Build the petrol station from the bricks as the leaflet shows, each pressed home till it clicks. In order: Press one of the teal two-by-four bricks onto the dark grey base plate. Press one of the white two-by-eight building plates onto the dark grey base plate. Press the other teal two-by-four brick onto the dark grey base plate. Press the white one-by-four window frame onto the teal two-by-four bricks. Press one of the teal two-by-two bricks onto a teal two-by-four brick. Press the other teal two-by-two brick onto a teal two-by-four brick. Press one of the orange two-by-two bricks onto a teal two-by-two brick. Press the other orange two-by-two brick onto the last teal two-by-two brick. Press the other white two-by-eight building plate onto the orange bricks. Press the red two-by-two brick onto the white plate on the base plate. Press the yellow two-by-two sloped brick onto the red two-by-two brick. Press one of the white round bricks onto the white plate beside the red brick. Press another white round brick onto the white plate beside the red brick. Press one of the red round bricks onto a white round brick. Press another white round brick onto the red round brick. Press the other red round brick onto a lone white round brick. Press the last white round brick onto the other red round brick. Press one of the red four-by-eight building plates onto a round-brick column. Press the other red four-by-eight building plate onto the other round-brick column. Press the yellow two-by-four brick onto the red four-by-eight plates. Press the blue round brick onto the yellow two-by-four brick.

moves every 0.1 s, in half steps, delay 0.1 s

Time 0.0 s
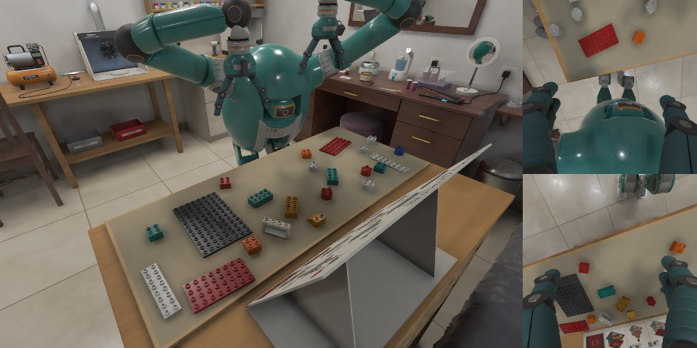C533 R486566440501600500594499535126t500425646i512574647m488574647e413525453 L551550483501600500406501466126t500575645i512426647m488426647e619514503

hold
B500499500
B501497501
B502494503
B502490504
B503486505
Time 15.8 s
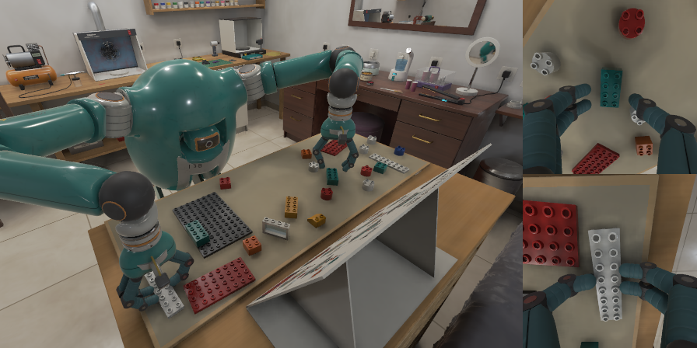C533 R449616327500600500421500438026t500476629i512518630m488519630e377551347 L552604417503600500401503517048t500533646i512468647m488468647e569547490

R511436523500502500500t500505499
R522434543t500506498i500495498m500495498
R536456570500502500500m500495499e522474501
R547484592500502500500
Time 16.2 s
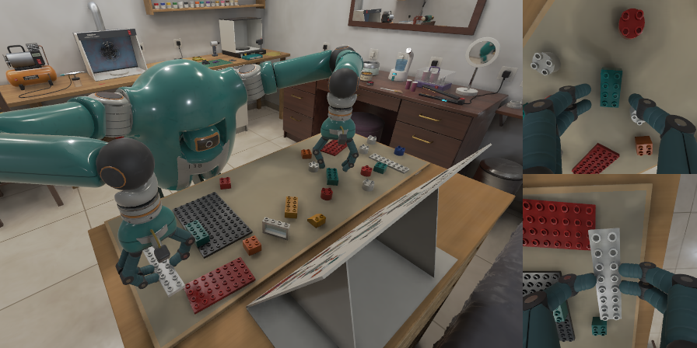C533 R451603332500600500421500439025t500476630i512518631m488518630e378547348 L552604417503600500401503517048t500533646i512468647m488468647e569547490

R556498607500504500500
R558500613
R561500615502504500500
R558504613e579488499
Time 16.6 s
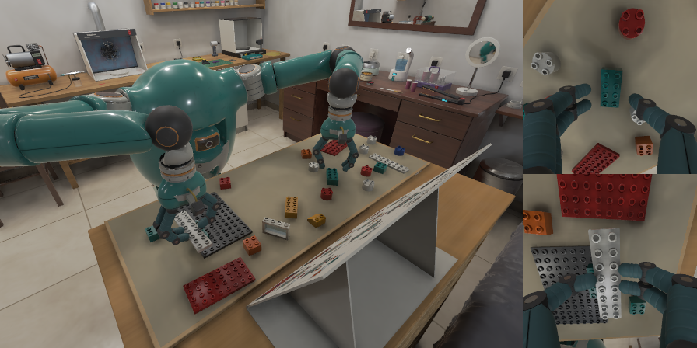C533 R462601354500600499420499441025t500476630i512518631m488518631e388545347 L552604417503600500401503517048t500533646i512468647m488468647e569547490

R552520600500502498500e577496501
R544536585500502498500e573510502
R531546560e555520500
R517544536502502500500
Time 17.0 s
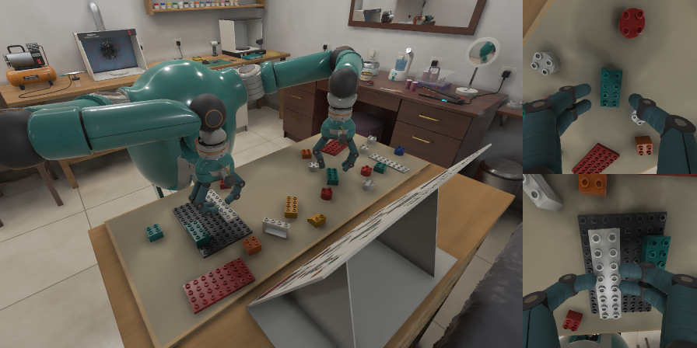C533 R473605376500600499418500442025t500476630i512518631m488518631e404544347 L552604418503600500401503517048t500533646i512468647m488468647e569547490

R506528517
hold
R500500500
hold
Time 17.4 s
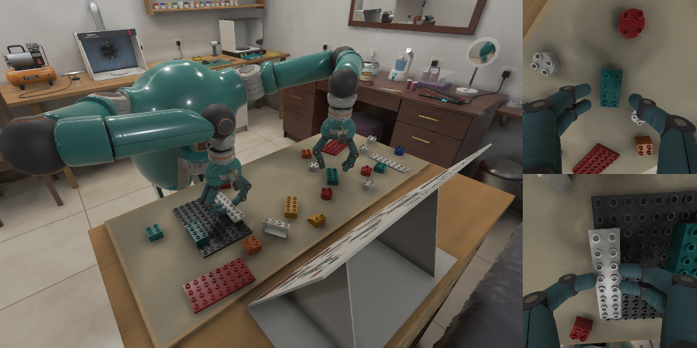C533 R476611381500600500418500443025t500476630i512518631m488518631e409547347 L552604417503600499401503517048t500533646i512468647m488468647e569547490

hold
R500506498502502500500
R497512496
R497514496
R500512498
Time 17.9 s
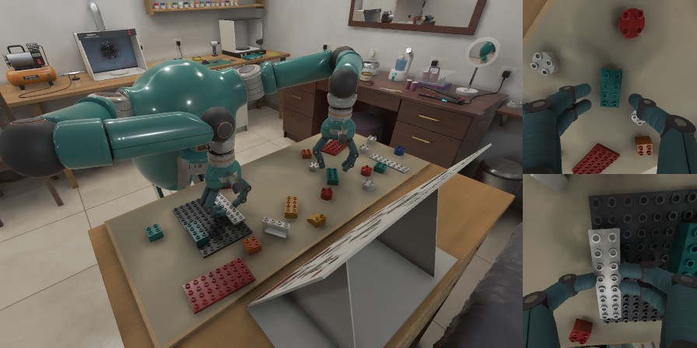C533 R475613380500600501417501444025t500476630i512518631m488518631e409548346 L552604417503600499401503517048t500533646i512468647m488468647e569548490

R500510500
R500508500
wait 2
R500504500t500503499i500497499m500497499
Rt500500501i500499500m500499500
R500500500t500498500i500502500m500502500
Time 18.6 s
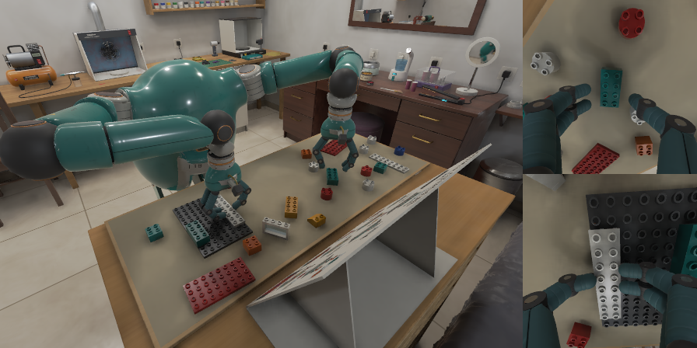C533 R475614380500600501417501444025t500476630i512518631m488518631e409549346 L552604417503600499401503517048t500533646i512468647m488468647e569548490

R502496500t500497500i500503500m500503500
R502484500498500500500t500495500i500505500m500505500
R501472504500496500500t500498500i500506500m500506500
R501470518507478495500t500500499
R503476534515460490500t500502500
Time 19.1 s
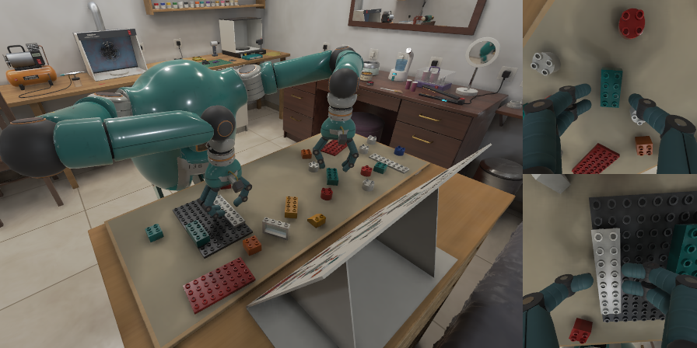C533 R476611380500600500418500443033t500472630i512522631m488522631e409547346 L552604417503600499401503517048t500533646i512468647m488468647e569548490

R504480540517450490500
R506478542517446490500
R506478544518446487500e500504500
R506480544518448487500
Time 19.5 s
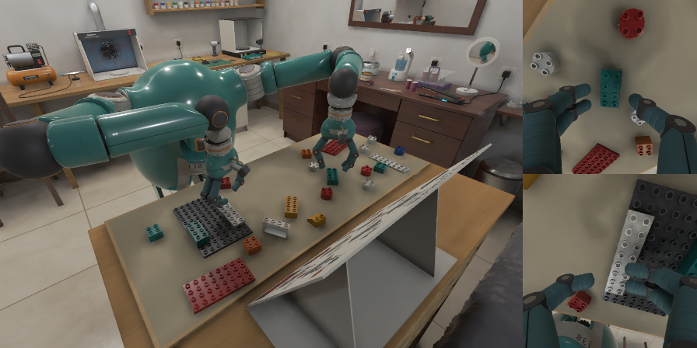C533 R477606389506599513443514419034t500474630i512525631m488525631e407549346 L552604417503600499401503517048t500533646i512468647m488468647e569548490

R506480542517448490500
R506482540517450490500
R503488524511470492500
R501496508504490497500
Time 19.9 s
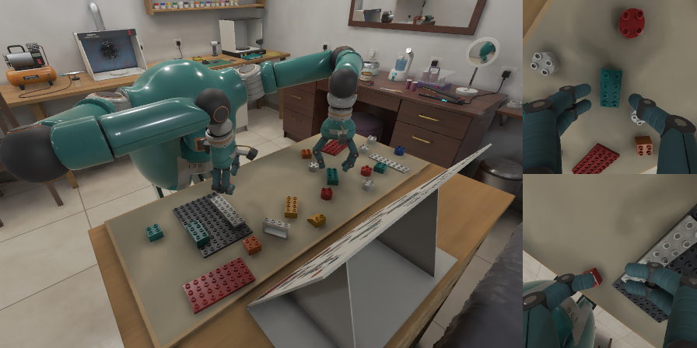C533 R478601398506596527478528406034t500474630i512525631m488525631e409551346 L552604417503600499401503517048t500533646i512468647m488468647e569547490

R500498502500498500500
hold
hold
Rt500495506i500506506m500506506
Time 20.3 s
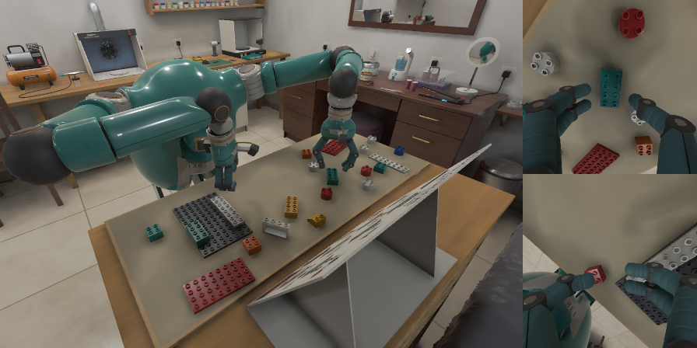C533 R478601399506595529484530406034t500474630i512525631m488525631e409551346 L552604417503600499401503517048t500533646i512468647m488468647e569547490

Rt500482514i500521514m500521514
Rt500464516i500537516m500537516
Rt500463510i500540509m500540509
Rt500471502
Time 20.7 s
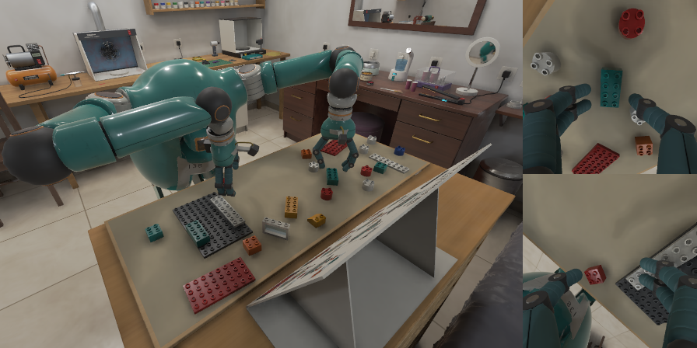C533 R478601399506595529483530406089t500448646i512554647m488554647e409551346 L552604417503600499401503517048t500533646i512468647m488468647e569547490

Rt500484499i500513499m500513499
Rt500493498m500504499
hold
R500502500 L500502500t500495500i500504500m500504500
R500508500t500499500 L500514500t500494500i500505500m500505500
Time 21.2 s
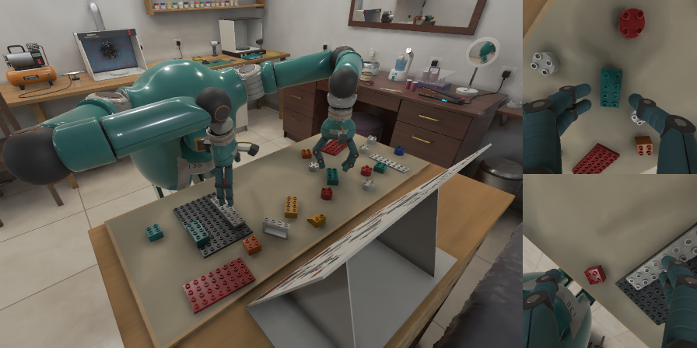C533 R478601399506595529483530406126t500426646i512574647m488573647e409551346 L552604417503600499401503517048t500533646i512468647m488468647e569547490

R500516500 L498528500500502500500t500494500i500505500m500505500
R500520500 L498536500t500494500i500505500m500505500
R500520502 L500534500t500494500i500505500m500505500
R501518504 L500520500t500494500i500505500m500505500
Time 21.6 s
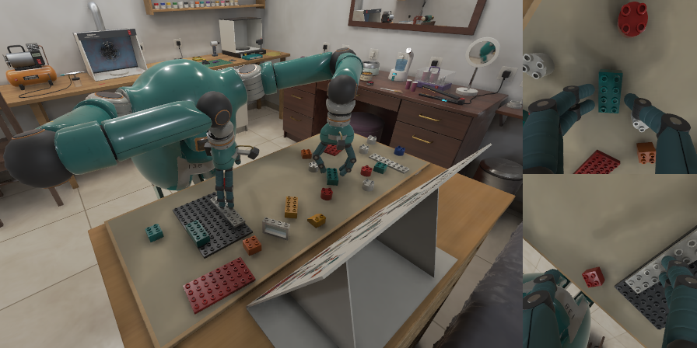C533 R478603399506595529483530406126t500425645i512574647m488574646e409553346 L551609417503600499402503517036t500527646i512473647m488473647e570549490

R499524506 L502508500t500494500i500505500m500505500
R499530506i500499500 Lt500498500i500501500m500501500
R499534508 L502498500t500489496i500508498m500508498
R499540508i500497501m500497502 L502480498t500478490i500516494m500516494
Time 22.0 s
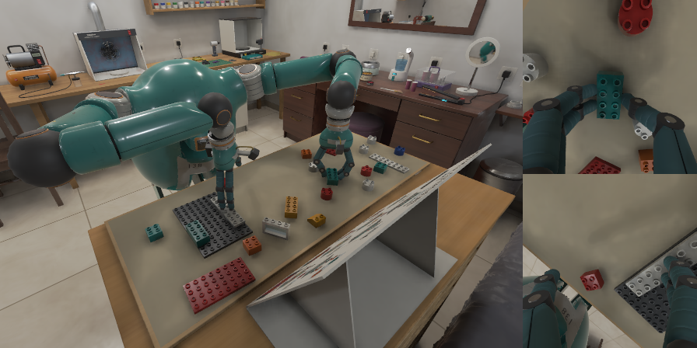C533 R478605400507596526483526405126t500425645i512576646m488576645e410553346 L551611418503600499402504517029t500522646i512477647m488477647e570550490

R499544506 L502464498t500471485i500523491m500523491
R499540504i500494503m500494503 L501470496t500473486
R498532502m500492504 Lt500473487
R497504492i500492504m500491504 L501500496i500523491m500523491
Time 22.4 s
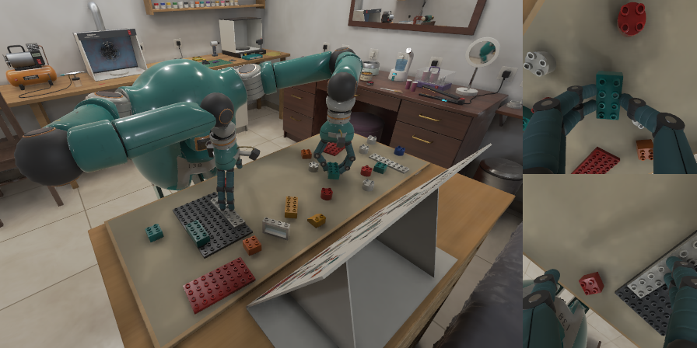C533 R478607401506597521483522404126t500425645i512578644m488579644e413553346 L551606418503600499402504517025t500520645i512477646m488477646e570549490

R496476484i500491504m500490505e469500494
R496476486e469500494
R497486496i500498501m500497501e481502497
Ri500502499m500502499e492500499
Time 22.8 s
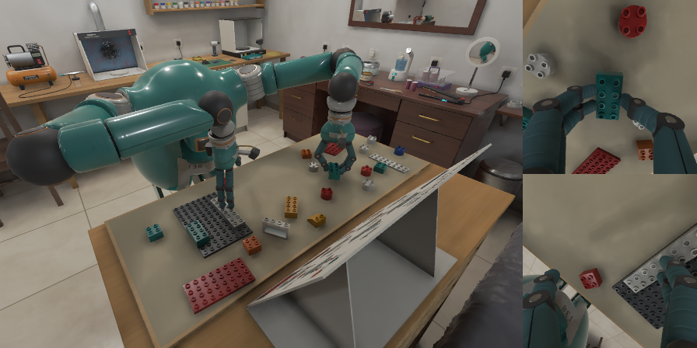C533 R478603399506596527483527405126t500425645i512571648m488570648e410552346 L552606417503600499402503517025t500520645i512477646m488477646e570549490

Ri500504499m500504498
Ri500503499m500504498
R500500500i500502499
hold
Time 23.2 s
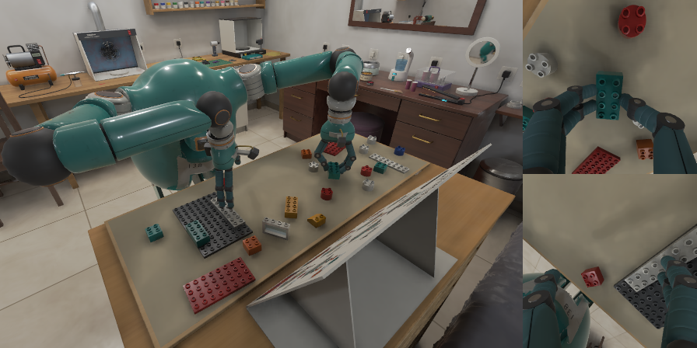C533 R478603399506596529483530406126t500425646i512574647m488573647e409552346 L552606417503600499402503517025t500520645i512477646m488477646e570548490

R495488491t500508500i500492500m500492500 L493488497500498500500
R482466476498502502500t500512500i500488500m500488500 L481470493500496500500
R461456453494506503500t500511500i500489500m500489500 L457462482500490500500
R437462426490508503500t500509499i500490499m500490499 L429474472500484500500
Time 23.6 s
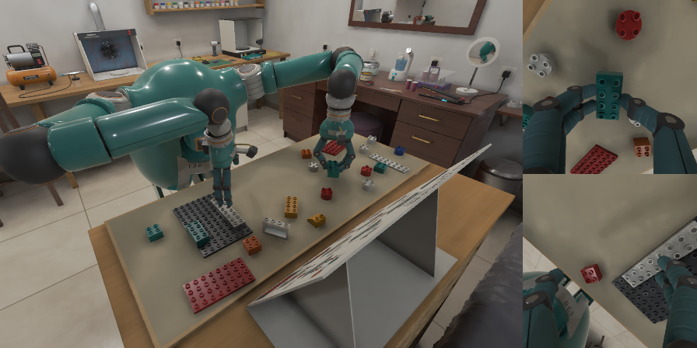C533 R476599397506596529483529406117t500432646i512566647m488566647e406550346 L550603417503600499401503516025t500520645i512477646m488477646e569547489

R420478408489508506500t500507499i500490499m500489499 L406488463502480500500
R415490401489510506500t500506500i500489500m500489500 L391496457502478500500e477488410
R415498399487510506500t500506500i500488500m500488500 L384498454500476500500
R415500399487510506500t500507500i500488500m500487500e404492522 L382500454500474502500
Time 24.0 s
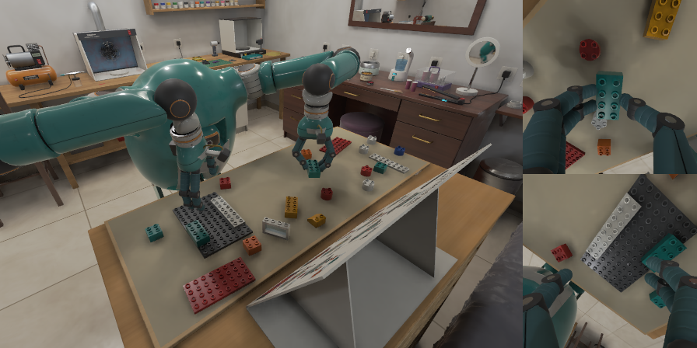C533 R461594378505598521476522405093t500442645i512553647m488553646e386547346 L531599409504600500400504502025t500520645i512477646m488477646e566545474

R415500399487510506500t500508500i500488500m500488500e413486528 L382502454500472502500
R415500401487510506500t500508500i500488500m500488500 L384500454500474500500
R415500399487510506500t500509500i500488500m500488500 L384500452500474500500
R415500399485510506500t500509500i500488500m500489500 L384500452500474502500e425484412
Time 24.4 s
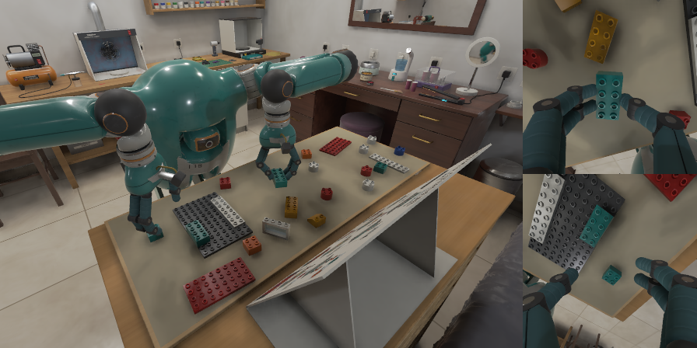C533 R443594356503599511468512406071t500451646i512539647m488538647e367545352 L506599399504600501402504483025t500520645i512477646m488477646e556544452

R417500401485508506500t500509500i500495500m500495500 L382502454500474502500e418486417
R419500402486508504500t500511500i500495500m500496500 L382500454498474500500
R430502417488508504500t500512500 L384500452498474500500
R451500442490506503500t500502500i500497500m500497500 L384500452500474500500
